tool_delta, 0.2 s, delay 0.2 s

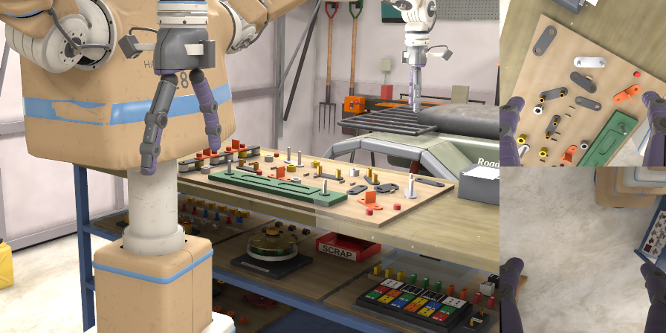R -78 163 747, 0 100 0, 45 0 89, 126, tips 0 -74 146, 0 74 147. L 425 220 1598, 2 100 -2, -16 -1 -99, 126, tips 0 75 146, 0 -74 147. Base. Camera 469, 0 24 97, 100 -1 0

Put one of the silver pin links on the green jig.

R500500500500500500500 L509522509502498507500 B500500500
